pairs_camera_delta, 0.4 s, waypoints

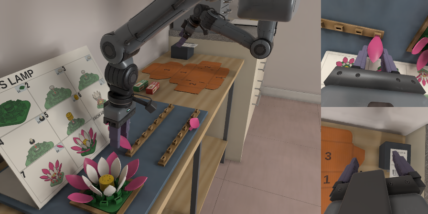R 113 -383 1567, -47 52 71, 19 -72 67, 94. L -122 94 814, -10 86 50, -40 42 -81, 38. Base. Camera 512, 0 -89 -46

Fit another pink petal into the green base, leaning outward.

L: position x=+0 y=-3 z=-2 grip=-9 | base forward=+0 left=+0 turn_left=+0.0
